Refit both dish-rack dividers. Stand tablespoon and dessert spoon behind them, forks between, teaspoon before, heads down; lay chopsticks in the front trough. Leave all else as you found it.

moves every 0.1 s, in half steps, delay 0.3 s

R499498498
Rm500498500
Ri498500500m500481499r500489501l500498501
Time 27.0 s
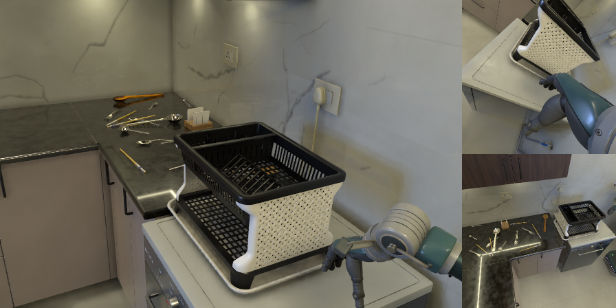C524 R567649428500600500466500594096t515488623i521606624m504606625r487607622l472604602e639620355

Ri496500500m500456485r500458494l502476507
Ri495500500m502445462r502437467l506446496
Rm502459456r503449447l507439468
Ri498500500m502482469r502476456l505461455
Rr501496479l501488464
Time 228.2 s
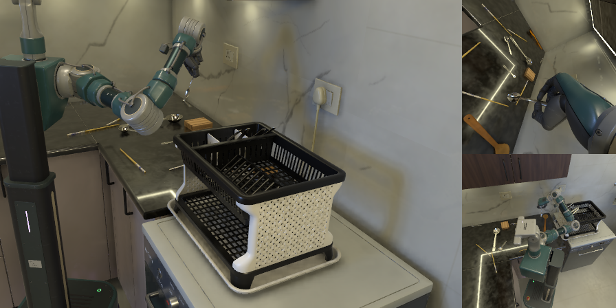C524 R476598632531593519459495591000t518535607i519554609m507544565r490542558l479541553e441607555

B499501430
B499501434
B500501439
B500502445
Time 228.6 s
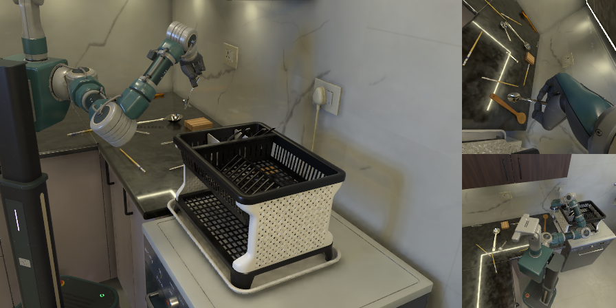C524 R478598600535593511481495598000t518535607i519554609m507544565r490542558l479541553e426607533

B500502451
B500501457
B500500464
B500500471
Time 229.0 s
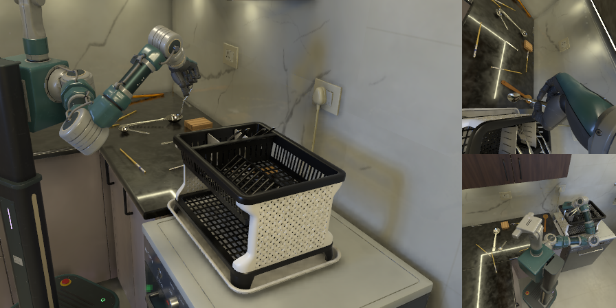C524 R474598576536593505499495600000t518535607i519554609m507544565r490542558l479541553e411607518

B499501478
B499501486
B500500494
hold
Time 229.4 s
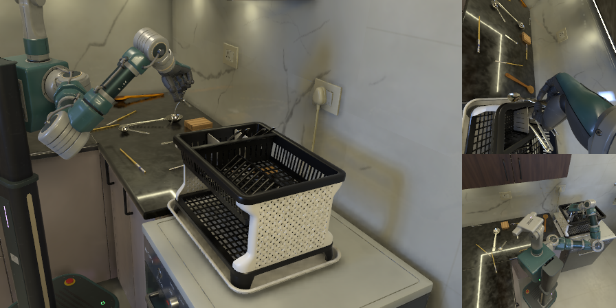C524 R471598562536593501509495599000t518535607i519554609m507544565r490542558l479541553e401607511

hold
hold
hold
R512486493
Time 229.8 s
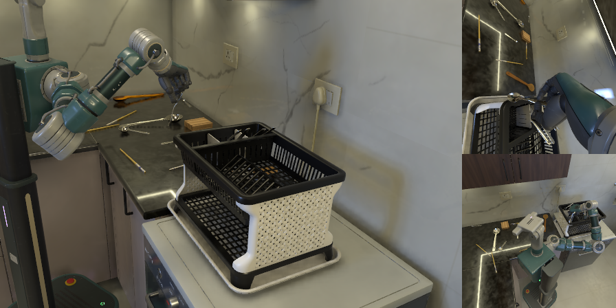C524 R470598560536593501511495599000t518535607i519554609m507544565r490542558l479541553e398607509

R533472483
R557456479
R574446475
R587450474
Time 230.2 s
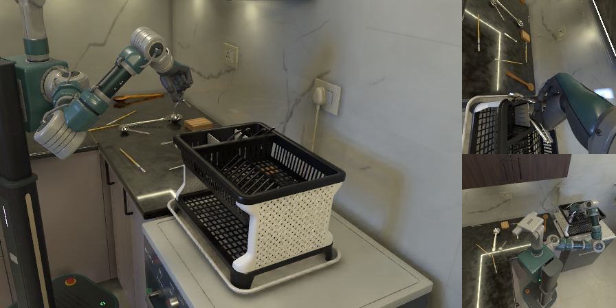C524 R472596558536593501511495599000t518535607i519554609m507544565r490542558l479541553e399606509

R587466472
R572510477
R549548485
R525558492
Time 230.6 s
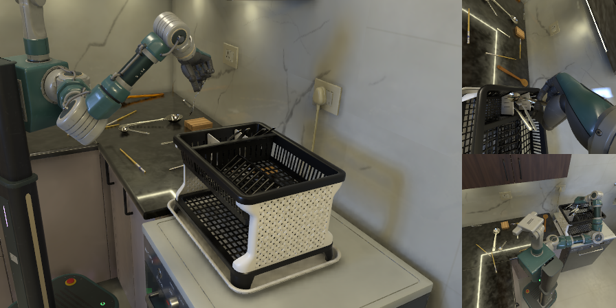C524 R488586552536593501511495599000t518535607i519554609m507544565r490542558l479541553e412597513

R509550496
R500528500
hold
R499500504
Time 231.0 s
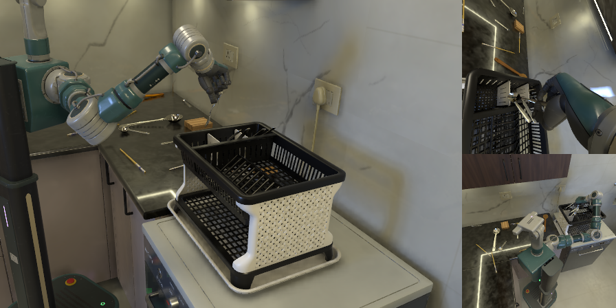C524 R498595549536593501511495599000t518535607i519554609m507544565r490542558l479541553e417598515

R499500504
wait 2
R499512506498504491500
R498528510498506485500
R498546508
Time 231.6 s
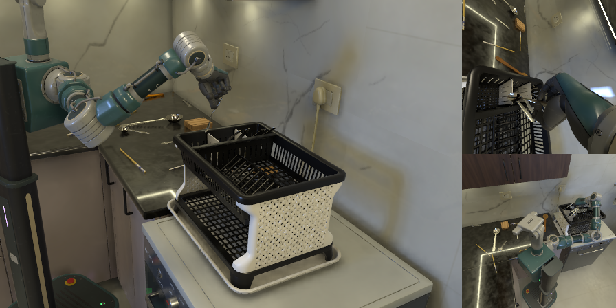C524 R498598549536593501511495599000t518535607i519554609m507544565r490542558l479541553e416599515

R499558504501500496500
R504566501
R504566499
R504560499
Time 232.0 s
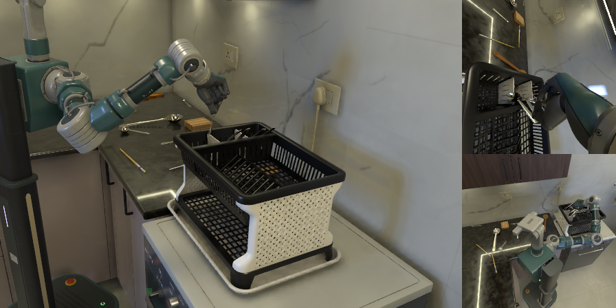C524 R498603550542591499513495599000t518535607i519554609m507544565r490542558l479541553e411604513

R504552501
R504540501
R504530501t501504498i501496497
Rt500501499i500499499
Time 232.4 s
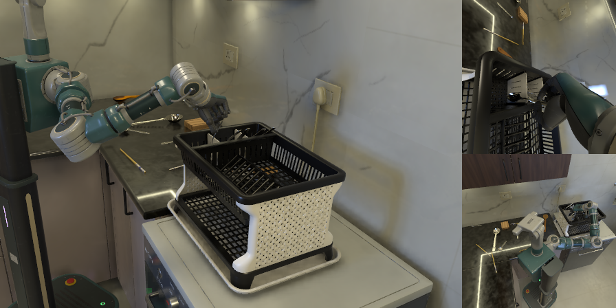C524 R499617549543590499513495599000t518535607i519554609m507544565r490542558l479541553e407609512

Rt500499500i500501500
R499498504t500498500
Rt500497500i499502500
R500496502t500497500i499503500
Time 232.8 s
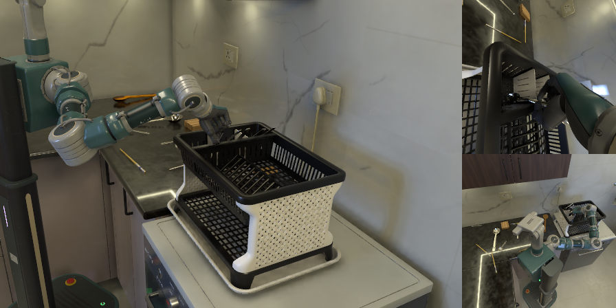C524 R500624549543590499513495599000t518535607i519554609m507544565r490542558l479541553e406611512

Rt500494500i499510499m500500502r500500502l500499502
Rt500496500l500499504
Rt500499500i499506499m500499507r500497504l500499503
R497496503m500499507r500498504
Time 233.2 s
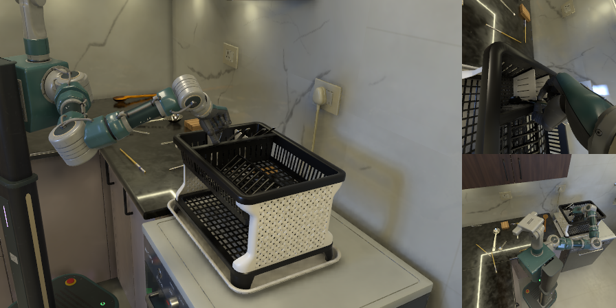C524 R500624549543590499513495599004t518532606i518556609m507544565r490542558l479541553e406611512

R493478504r500499504l500500502
R486456505t500501500r500501503
R482440506r500500502
R476438513m500500501r500500502l500500502
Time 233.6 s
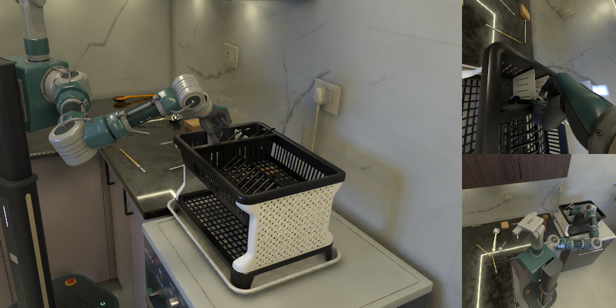C524 R500623549543590499513495599010t518529607i518564608m507543571r490540562l478540556e406611512

R457450539500496500500
R437468569500490500500
R424486588500484502500l501499501
R423500594499478504500
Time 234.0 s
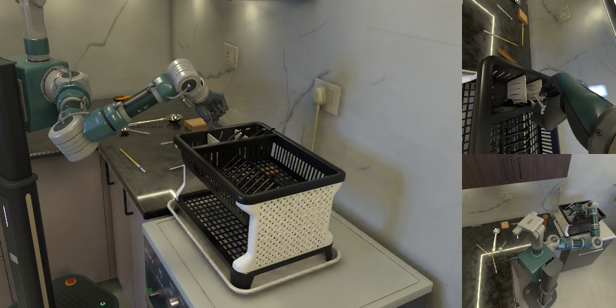C524 R497612550543590499513495599009t518530607i518564608m507543574r490540565l478540558e407608511

R423514594500472506500
R423526594500466508500
R425536593498460510500
R428542591498454510500
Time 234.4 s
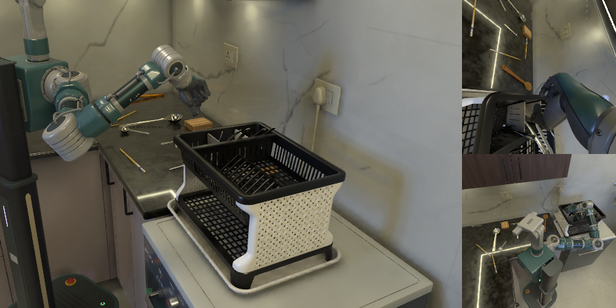C524 R482608566542591503502495600009t518530607i518564608m507543574r490540566l479539560e403608510

R428550589498450510500
R431556588496448509500
R434562584496444509500
R437566581493442511500
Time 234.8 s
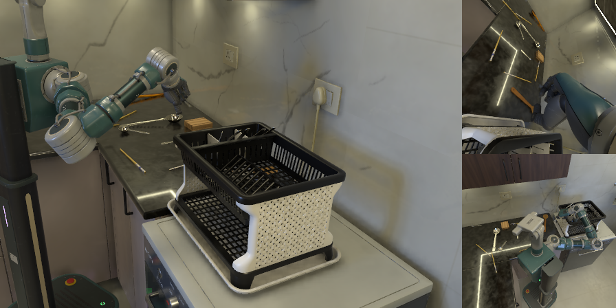C524 R465615586534593513474496597009t518530607i518564608m507543574r490540566l479539560e405610511

R439570578492442508500
R442574576492440508500e583488541
R445576571490440506500
R448576567490440506500
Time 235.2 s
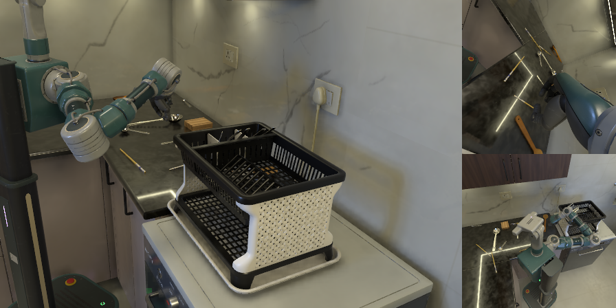C524 R450628603521596520438497579009t518530607i518564608m507543574r490540566l479539560e415609515

R449576564489440503500
R452576562489440501500
R454578561489440501500
R455578557489442501500
